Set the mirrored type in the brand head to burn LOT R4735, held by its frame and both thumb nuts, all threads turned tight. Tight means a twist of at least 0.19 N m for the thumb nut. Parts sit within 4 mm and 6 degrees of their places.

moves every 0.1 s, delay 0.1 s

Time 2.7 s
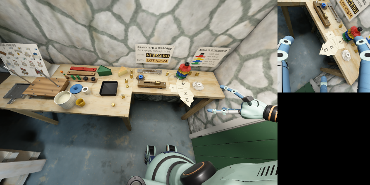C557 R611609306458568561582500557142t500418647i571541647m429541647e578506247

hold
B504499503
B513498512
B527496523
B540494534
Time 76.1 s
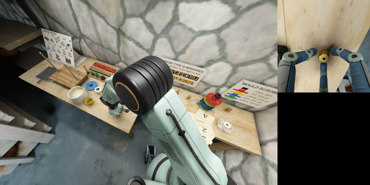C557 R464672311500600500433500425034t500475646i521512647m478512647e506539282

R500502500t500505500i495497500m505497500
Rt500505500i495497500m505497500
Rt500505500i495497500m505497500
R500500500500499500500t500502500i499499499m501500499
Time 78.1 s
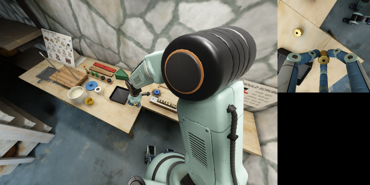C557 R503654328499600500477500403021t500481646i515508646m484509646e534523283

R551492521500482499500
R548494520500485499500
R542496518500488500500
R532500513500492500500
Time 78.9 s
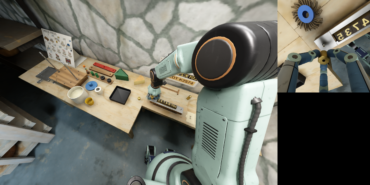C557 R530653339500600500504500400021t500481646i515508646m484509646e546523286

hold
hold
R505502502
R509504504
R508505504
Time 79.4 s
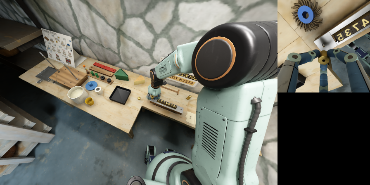C557 R531654340500600500504500400021t500481646i515508646m484509646e547524287

R504505503
R502504502
R501503502
R501502502
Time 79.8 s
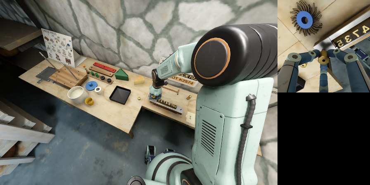C557 R533656341500600500504500400021t500481646i515508646m484509646e547525288

R501501502
R502500501
R502500500i486494493
R501501498
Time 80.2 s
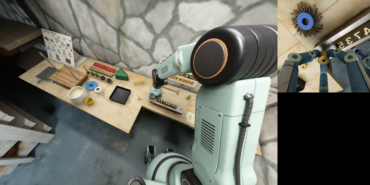C557 R533656341500600500504500400021t500482646i515508646m484509646e547526289

R500501497
R498500499
R498501501
R499503501
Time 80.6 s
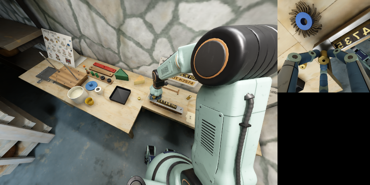C557 R533657341500600501504501400021t500482646i515509646m484509646e547526289

R501504501
R501503500
hold
hold
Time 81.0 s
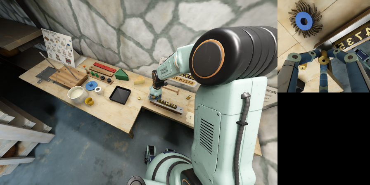C557 R533658341500600500504500400021t500482646i515509646m483509646e547526290

hold
R500500500500524500500
R500501500500549500500
R500502500500559500500
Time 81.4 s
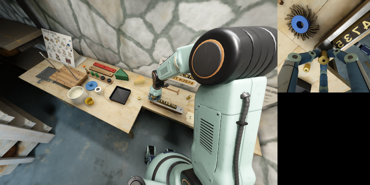C557 R533658341500600500470500405021t500482646i515509646m483509646e547527290

R500502500500561500500
R500501500500559500500
R500500500500560500500
R500500501500560500500
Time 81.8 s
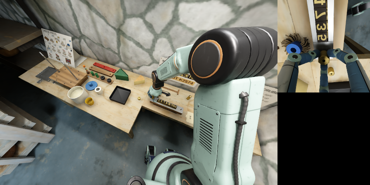C557 R533659341500600500406500465021t500482646i515508646m484510646e547527290

R501500501500560500500
R501500501500560500500
R501500501500560500500
R501500501500560500500i484495493m513490493
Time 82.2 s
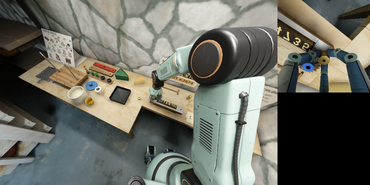C557 R533659341500600500414500551021t500482646i516508646m485511646e547527290

R501500501500561500500
R501500501500561500500
R501500501500560500500
R501500501500560500500i483496492m511490493
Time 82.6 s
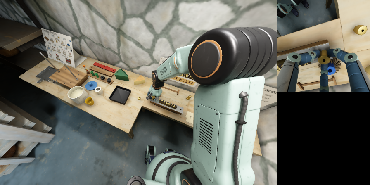C557 R533659341500600500486500599021t500482646i516508647m485510646e547527290

R501500501500561500500
R502500501500560500500
R502500500500560500500
R502500500500559499500i484498493
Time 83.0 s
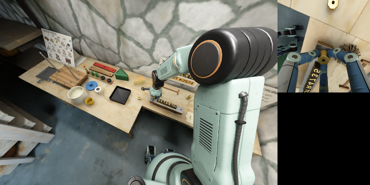C557 R533659341499600500569500572021t500481646i516508646m484509646e547527290

R501500500500559499500
R501500500500560500500
R502500499500561500500t500508497i489497495m510494495
R502500499500560500500t500503499i496499499m504498499
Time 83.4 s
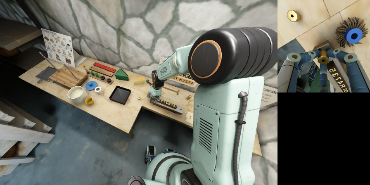C557 R533659341500600500600500491021t500481646i515508646m483509646e547527290

R501500499500551500500t500499500i501500500m500501500
R501500500500510499500t500497500i503502500m498501500
R500500500500466499500t500496500i503503500m497502500
R500500500500445500500
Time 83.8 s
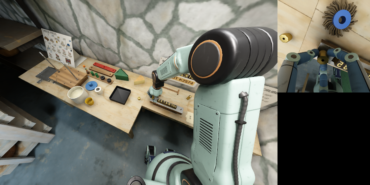C557 R533659341500600500597500474027t500477646i518509646m481510647e547527290

R500500500500441500500i502501500
R500500500500440500500i502502500m499501500
R500500500500440500500m499501500
R500500500500441500500
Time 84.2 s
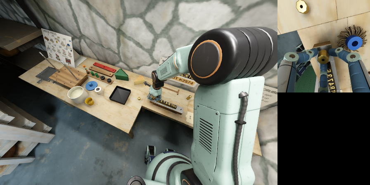C557 R533659341500600500580500559031t500476646i520511646m480512647e547527290

R500500500500441500500i501501500
R500500500500440500500m499500500
R500500500499439500500
R500500500499440500500
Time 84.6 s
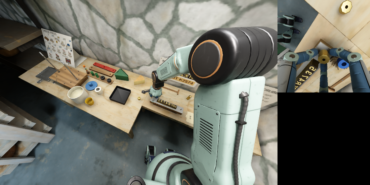C557 R533659341500600500504500600033t500476646i521512646m479512647e547527290

R500500500500441500500
R500500500500441500500
R500500500500441500500
R500500500500441500500
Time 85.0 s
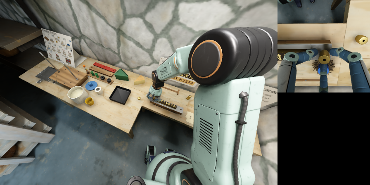C557 R533659341500600500425500566033t500476646i521512646m479512647e547527290

R500500500500440500500
R500500500500440500500
R500500500500440500500
R500500500500441500500
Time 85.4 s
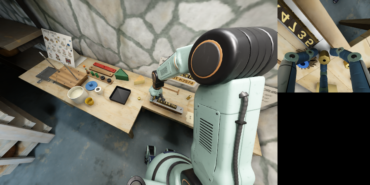C557 R533659341500600500402500482033t500476646i521512646m479512647e547527290

R500500500500441500500
R500500500500441500500
R500500500500440500500t500504500i496498500m505498500
R500500500500440500500
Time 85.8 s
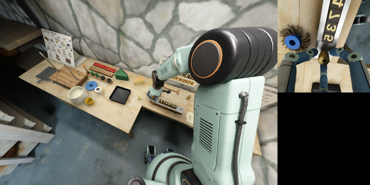C557 R533659341500600500453500412031t500477646i520512646m479512647e547527290

R500500500500445500500t500504500i496498500m505497500
R500500500500466500500t500504500i496497500m501499499
R500500500500488500500t500504500i496497500m501500499
Rt500501500i499499500m503499499
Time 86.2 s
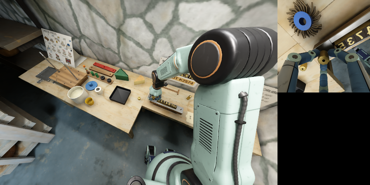C557 R533659341500600500504500400024t500481647i516510647m481510647e547527290

Rt500504498i494496497m509495497
R500500500500504500500t500507496i491494494m513493494
R500500500500525500500m511493495
R501500500500548500500i491495495
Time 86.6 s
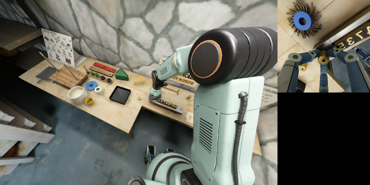C557 R533659341500600500489500401021t500482646i516509646m484510647e547527290

R501499500500558500500t500507497i490495495m510492495
R500499500500559500500t500508496i489494494m512491494
R501499501500559500500t500509496i487493494m513490493
R501499501500560499500t500510496
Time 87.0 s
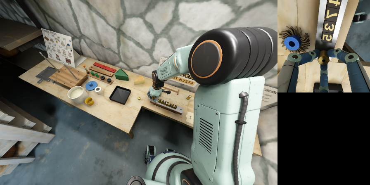C557 R533659341499600500416499445021t500482646i516509646m484510647e547527290

R501499501500560499500i487493493
R501499501500560500500t500509496
R501499501500560500500
R501499501500560500500
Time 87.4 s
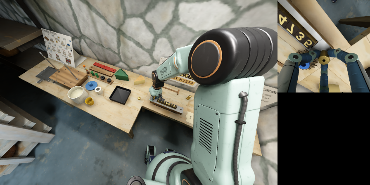C557 R533659341500600500405500531021t500483646i516509646m484511646e547527290

R501499500500560500500
R501499500500559500500i486493493m511489494
R501499501500560500500
R501499501500561500500
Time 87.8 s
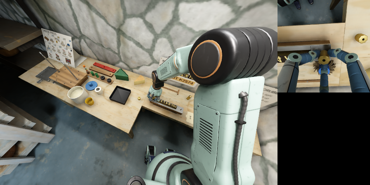C557 R533659341500600500465500594021t500482646i516509646m485510647e547527290

R501499500500560500500
R501499500500560500500
R501499500500559500500m510489493
R501499500500559500500
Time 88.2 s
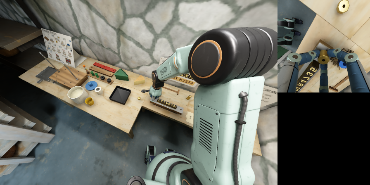C557 R533659341500600500551500586021t500481646i516508646m484509647e547527290

R501499500500560500500
R501499500500561500500
R501499499500561500500
R501499499500559500500t500508496i490496495m508493495
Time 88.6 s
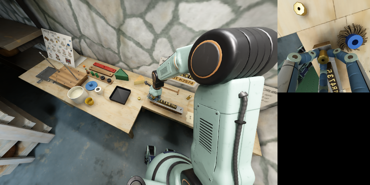C557 R533659341500600500599500513021t500481646i515508646m484508647e547527290

R500499500500560500500t500503499i497499499m503498499
R500499500500552500500t500499500i501501500m499501500
R500499500500509500500t500497500i503501500m498502500
R500500500500465500500t500496500i504502500m496502500
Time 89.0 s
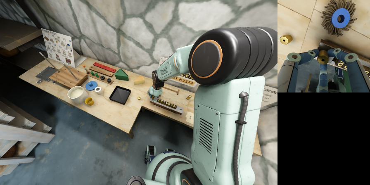C557 R533659341500600500590500456025t500479647i517509646m482510647e547527290

R500500500500444500500
R500500500500440500500i503502500
R500500500500440500500
R500500500500441500500
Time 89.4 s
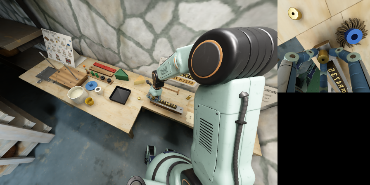C557 R533659341500600500592500539032t500476647i520511646m479511647e547527290

R500500500500440500500m500501499
R500500500500439500500
R500500500500440500500
R500500500500440500500
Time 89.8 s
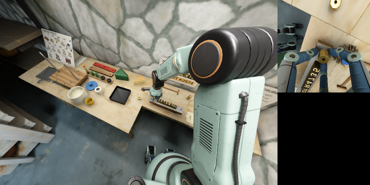C557 R533659341500600500526500597032t500476647i521512646m479512646e547527290

R500500500500441500500
R500500500500440500500
R500500500500440500500
R500500500500440500500
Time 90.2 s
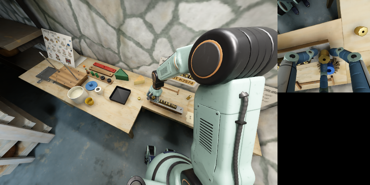C557 R533659341500600500442500581032t500476647i521512646m479512646e547527290

R500500500500440500500
R500500500500441500500
R500500500500439500500
R500500500500439500500
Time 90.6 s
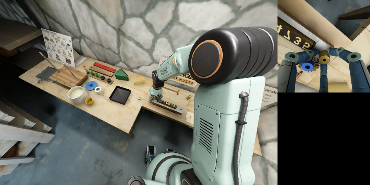C557 R533659341500600500400500504032t500476647i521512646m479512646e547527290

R500500500500441500500
R500500500500441500500
R500500500500441500500
R500500500500440500500t500505500i496498500m503498500
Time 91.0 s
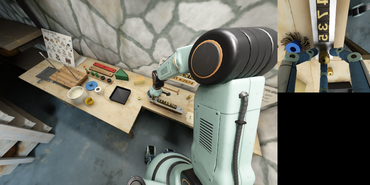C557 R533659341500600500434500425032t500476647i521512646m479512646e547527290

R500500500500440500500
R500500500500445500500t500505500m503498500
R500500500500465500500t500505500i496498500m503498500
R500500500500487500500t500500499i496498500m499500500
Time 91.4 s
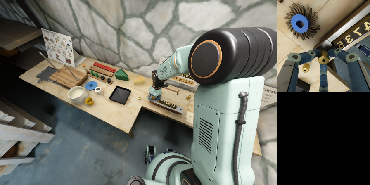C557 R533659341500600500502500400024t500481647i517510646m481510647e547527290

Rt500500499i496498500m500501500
Rt500505498i497498498m504498498
R500500500500504500500t500509497i494496496m509495496
R500500500500525500500t500509497i493496496m510495496
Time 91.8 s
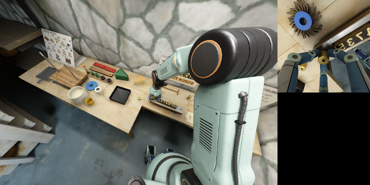C557 R533659341500600500502500400022t500481647i515509646m482510646e547527290

R500500499500547500500t500509497i492495496m510494496
R500500499500557500500t500509496i490495495
R500500500500559500500t500510496i488495495m510492495
R500500500500560500500t500511495i487495494m511491494
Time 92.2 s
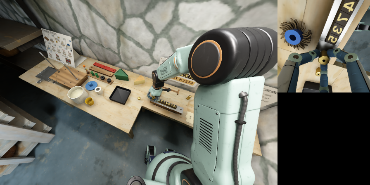C557 R533659341500600500431500428021t500482647i516508646m483511646e547527290

R500500500500561500500t500512495i486494493m512490493
R500500500500560500500
R500500501500560500500t500511495
R500500501500561500500
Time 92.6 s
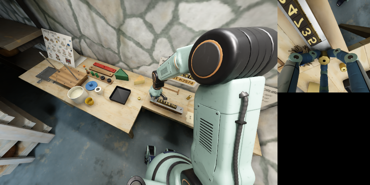C557 R533659341500600500401500510021t500483646i516508646m483511646e547527290

R500500501500559500500
R500500502500560500500
R500500502500561500500i486494493m511489494
R501500502500560500500
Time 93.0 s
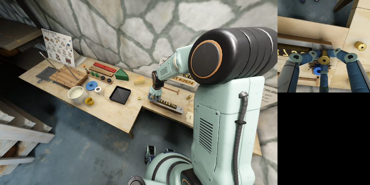C557 R533659341500600500446500584021t500483646i516508646m484510646e547527290

R501500502500559500500
R501500501500559500500i485495492m510490494
R501500501500561500500
R502500501500560500500
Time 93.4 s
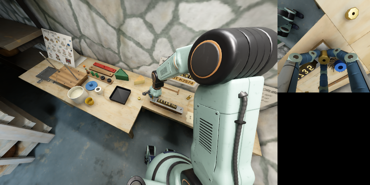C557 R533659341500600500532500595021t500482647i516508646m484509646e547527290

R502500501500559500500
R502500501500560499500
R502500500500560499500i485496493
R502500500500560500500
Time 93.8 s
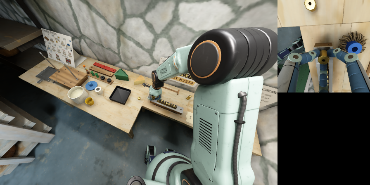C557 R533659341500600500594500535021t500482647i516507646m483508646e547527290

R502500500500560500500t500509496i489497495m508494496
R502500499500560500500t500503499i496499499m503498499
R501500499500552499500t500499500i501500500m500501500
R501500499500510499500t500497500i503501500m498502500
